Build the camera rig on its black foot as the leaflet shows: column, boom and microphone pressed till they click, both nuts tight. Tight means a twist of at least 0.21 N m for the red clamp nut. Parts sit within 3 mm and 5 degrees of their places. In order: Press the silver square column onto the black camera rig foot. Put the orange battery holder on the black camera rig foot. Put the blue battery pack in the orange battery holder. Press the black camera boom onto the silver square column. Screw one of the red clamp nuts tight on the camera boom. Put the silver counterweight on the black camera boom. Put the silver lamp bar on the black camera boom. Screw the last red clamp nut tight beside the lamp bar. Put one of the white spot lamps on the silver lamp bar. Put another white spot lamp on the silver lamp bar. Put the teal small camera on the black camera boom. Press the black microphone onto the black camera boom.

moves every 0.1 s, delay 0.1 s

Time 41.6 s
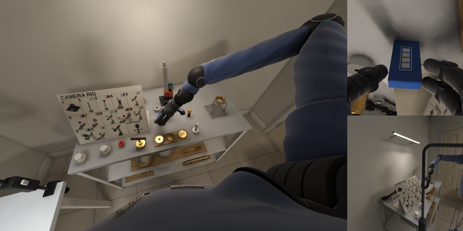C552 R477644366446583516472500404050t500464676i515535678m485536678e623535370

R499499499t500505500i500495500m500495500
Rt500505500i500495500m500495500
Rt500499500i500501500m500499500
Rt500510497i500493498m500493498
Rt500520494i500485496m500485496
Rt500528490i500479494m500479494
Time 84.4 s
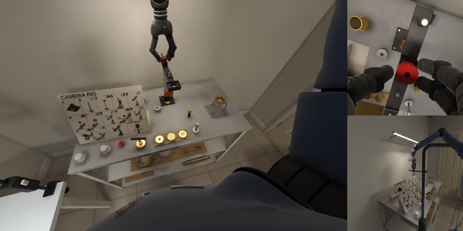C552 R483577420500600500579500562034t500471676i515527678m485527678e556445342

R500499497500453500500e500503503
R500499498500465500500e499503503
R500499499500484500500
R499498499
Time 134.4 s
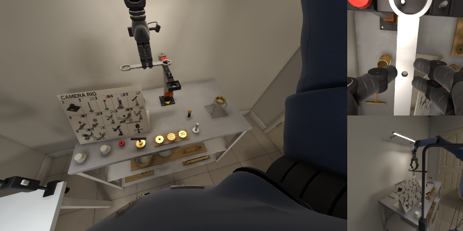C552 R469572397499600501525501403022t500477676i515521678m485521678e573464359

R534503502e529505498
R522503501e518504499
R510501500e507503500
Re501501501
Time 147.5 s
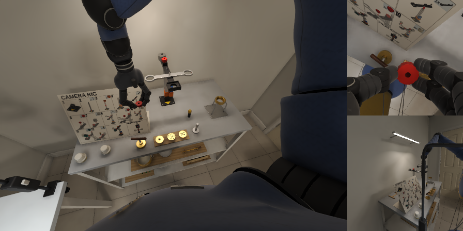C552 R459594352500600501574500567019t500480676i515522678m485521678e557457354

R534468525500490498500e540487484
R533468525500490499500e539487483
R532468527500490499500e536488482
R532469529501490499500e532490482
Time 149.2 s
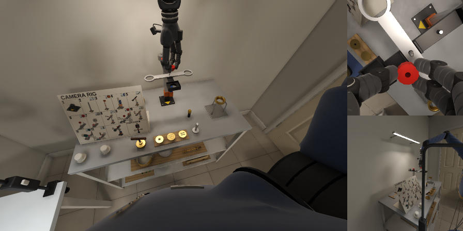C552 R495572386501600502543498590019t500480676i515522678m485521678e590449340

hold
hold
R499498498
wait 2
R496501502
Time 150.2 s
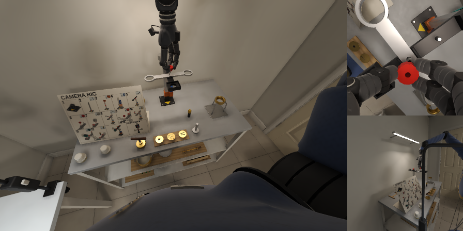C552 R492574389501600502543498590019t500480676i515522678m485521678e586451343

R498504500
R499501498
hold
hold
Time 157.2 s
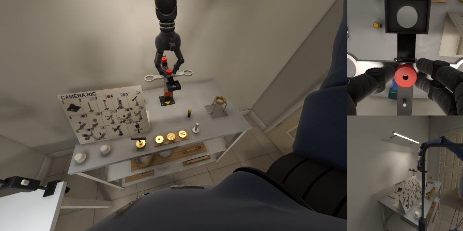C552 R492580391500600500411501454029t500474675i515525677m485526678e590464353

R498499500500453500500t500501500
R498498499500452500500
R498498499500452500500e496492495
R498499499500453500500t500502500
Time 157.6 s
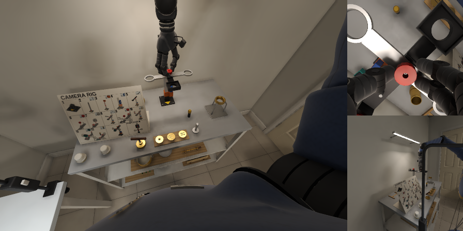C552 R492580391500600500456501410029t500474675i515525677m485526678e589461351

R498498499500453500500e495492494
R498499499500452500500
R498498498500452500500e495491494
R498498498500453500500
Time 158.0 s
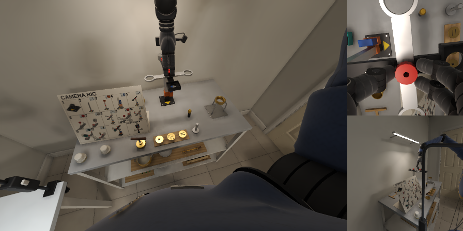C552 R491580391500600501526501403028t500475676i515525677m485526678e586456348

R498498498500453500500e495491493
R499499498500453500500
R498498498499452500500e494491493
R499499498499451500500
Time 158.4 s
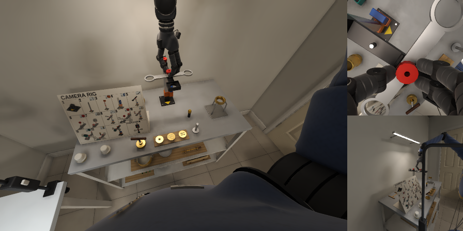C552 R491580391500600500584500445028t500476675i515525677m485526678e583452345

R499499498500450500500t500499500e494490492
R499499497500450501500
R499498497500450500500m500501500e493490491
R500498498500451500500t500499500
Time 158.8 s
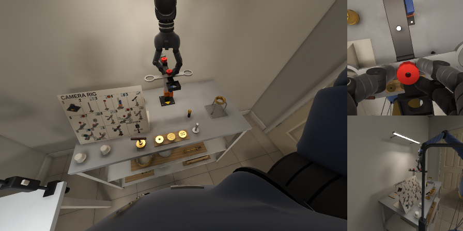C552 R491580390500600500598500518029t500475675i515526677m485526678e580447341

R500498498500451500500e491490491
R500499497500450500500t500499500i500501500
R500498497500450500500e490490491
R501498498499451500500
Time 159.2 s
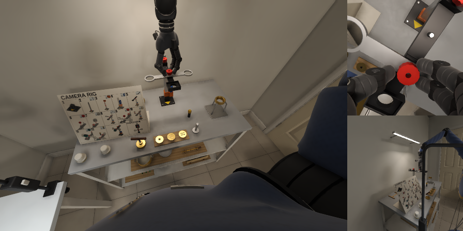C552 R491580390500600500559500581030t500474676i515526677m485527678e576442336

R500498499499452500500t500499501e489491491
R500499499500467500500
R499499498500487500500t500498501m500501500
hold
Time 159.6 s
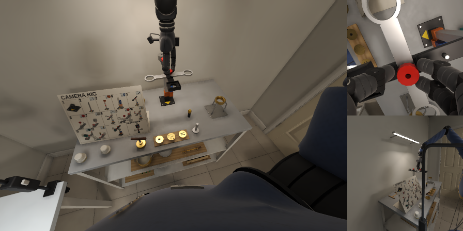C552 R491580390500600499515501599032t500472676i515527678m485527678e573439333

hold
R500499500500502500500t500505500i500496501m500495500e504505505
R500499500500503500500e508508509
R499499499500504500500t500505500i500496500m500495500e509510511
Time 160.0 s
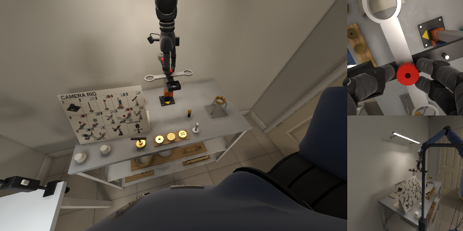C552 R492580390500600499517501599026t500475677i515524678m485524678e574440334

R499499499500509500500t500505500i500494500m500495500e512513514
R498499499501524500500t500501500i500494500m500499500e524530528
R497500499501540499500t500506498i500496499m500495499e533548542
R498500500500547499500t500516493i500489495m500487495e525543536
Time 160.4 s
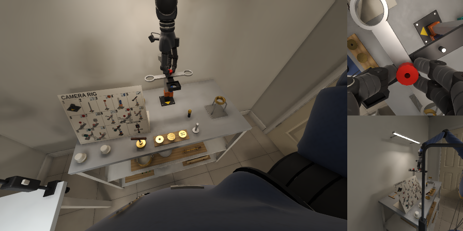C552 R491580390500600500550500587023t500477677i515521679m485524679e584452345

R498500500500549499500t500525489i500482492m500479492
R497499499500549499500t500527487i500482492m500479491
R498499499501549499500t500527488i500482493m500479492e504512510
R499499500501549499500t500526488
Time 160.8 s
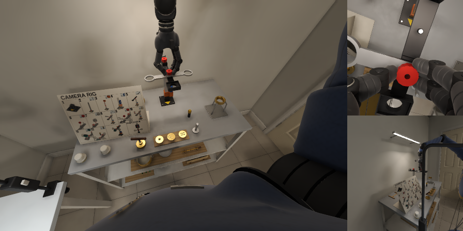C552 R491580391500600500598500521019t500479676i515520677m485522678e588460351

R500499500500548499500e504511508
R500499499500548500500
R500499499501547500500
R500499499501545499500e501505504
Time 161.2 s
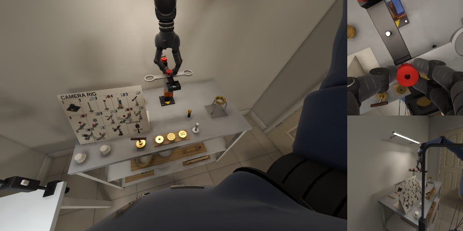C552 R491580391500600500591500459019t500479676i515520677m485522678e590465354

R500499499500546499500e498500501
R500499499500547499500
R501499499501548499500
R501499498501549499500e505511507
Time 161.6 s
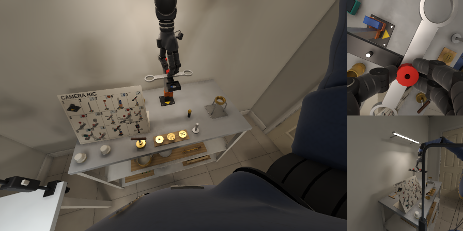C552 R492580392501600499534499406019t500479676i515520677m485522678e591467356

R500499498500549500500
R500499498500548500500e505511506
R500499497501548499500
R500499497501549499500e503510506
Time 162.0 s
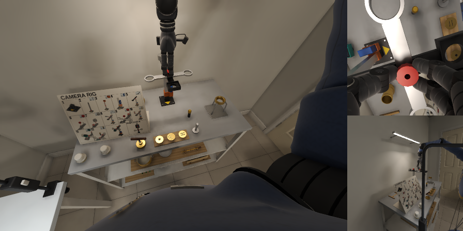C552 R492580391500600500462500408019t500479676i515519677m485522678e593471358

R500499497500549499500
R500499497500548499500e504511506
R499499497500547499500
R499499496500546500500e503509505
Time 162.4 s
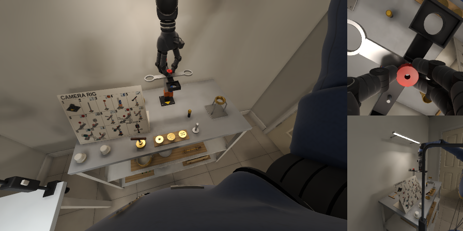C552 R493580391500600499414500449019t500479676i515519677m485522678e594475360

R499499497500546500500e504508504
R499499496501546499500
R498499497500545499500e500503502
R498499497500545499500e498493496
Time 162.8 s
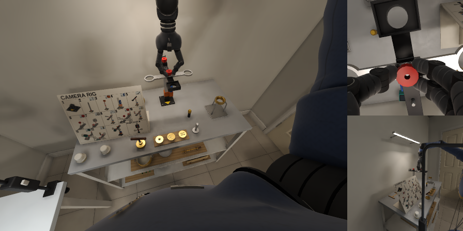C552 R493580390500600499401500516019t500479676i515519677m485522678e595476361

R498499497500545499500e499496498
R498499497501546499500
R498499497500546500500e503509505
R498499497500546500500
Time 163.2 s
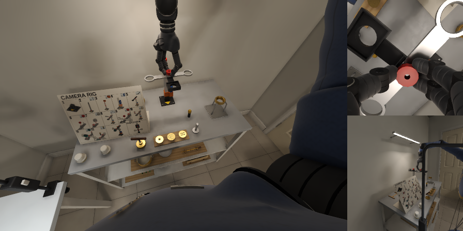C552 R492580390500600499434500575019t500479676i515519677m485522678e595476361

R498499497500537499500
R498499498500519499500
hold
hold
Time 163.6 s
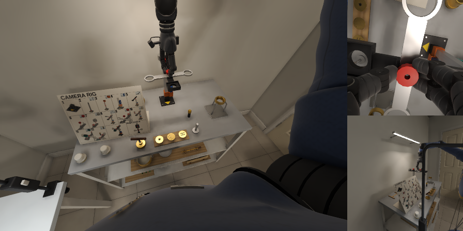C552 R492580390500600500464500593019t500479676i515519677m485522678e595478362

R499498497500500500500t500521491i500486495m500482493e501496497
R499498497500498500500t500508497i500494498m500493498e499488492
R500498498500482500500t500499500i500501500m500501500e498484490
R500498498500464500500t500498500i500501500m500501500
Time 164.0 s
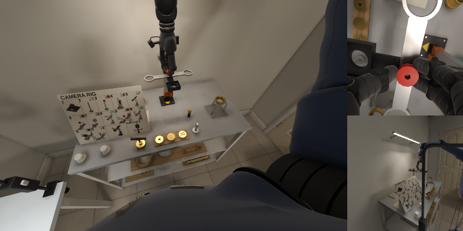C552 R492580390500600500455500589022t500478676i515521678m485523678e594473359

R500498499499455500500t500497500i500502500m500502500e499491495
R500499500499452500500t500496500i500503500m500503500
R499498499500452500500t500496500i500505500m500503500e498493495
R500498499500453500500t500497500
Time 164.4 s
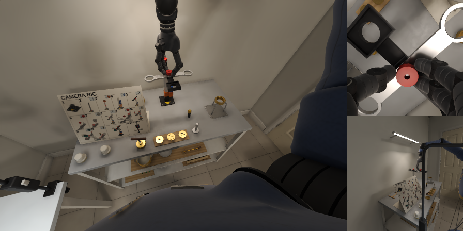C552 R492580390500600500405500531031t500473676i515526678m485527678e593469357

R500498500500453500500t500498500e498492495
R499499501500453500500
R499499500500453500500e497492495
R499499500499454500500t500499500
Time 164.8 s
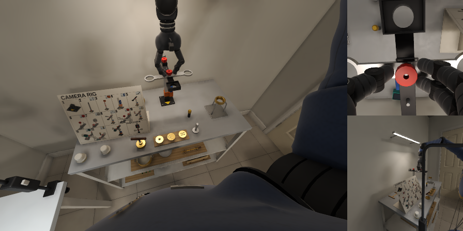C552 R492580391500600500405500469033t500472676i515527678m485528678e591465354

R499498500500456500500e500500500
R498498499500456500500
R498499499500455500500
R498499499500454500500e496493495
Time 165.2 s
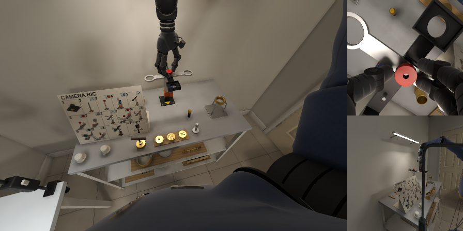C552 R492580391500600500446500416034t500471676i515527678m485528678e590464353

R498498499500453500500
R498498499500452500500e496491494
R498498499500451500500
R498499498500451500500e495491494
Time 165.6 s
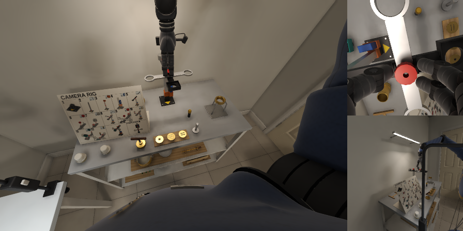C552 R491580391500600500516500401034t500471676i515527678m485528678e588459350

R498499498500451500500
R498498498500451500500e495491493
R499498498500451500500
R499499498499451500500e495491493
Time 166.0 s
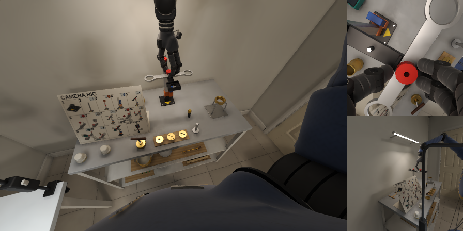C552 R491580391500600501579500438034t500471676i515527678m485528678e585454347

R499498498499451500500
R499498498500451500500e495490492
R499499498500451501500
R500498497500451501500e495490492
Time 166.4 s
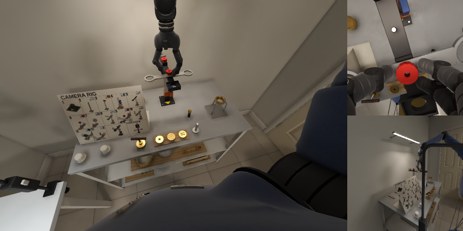C552 R491580390500600500598500518034t500471676i515527678m485528678e583450343

R500498497500451500500
R500498497500451500500
R500499498500451500500e492492491
R500499498500452500500
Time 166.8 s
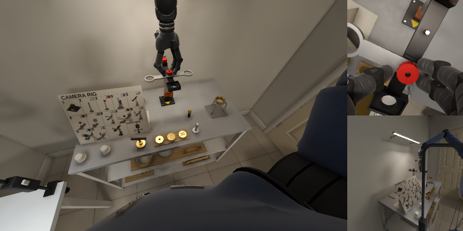C552 R491580390500600500567500574034t500471676i515527678m485528678e579445339

R500498498500451500500
R500498498499459500500e492492493
R501499499500478500500
hold
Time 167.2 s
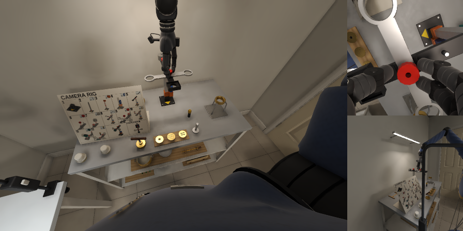C552 R492580390500600500517500599034t500471676i515527678m485528678e576441335

R499499499500500500500
hold
Rt500504500i500495500m500494500
R499498498500501500500e505506506
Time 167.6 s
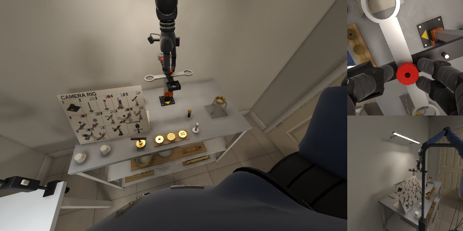C552 R491580390500600500517500599032t500472676i515526678m485527678e576441335

R499498498500503500500t500504500i500495500m500494500e508509510
R500499499500505500500t500504500i500499500m500499499e508511511
R498500499500513500500t500504500m500500499e514519518
R497500498500530500500t500501501i500501500e525536532
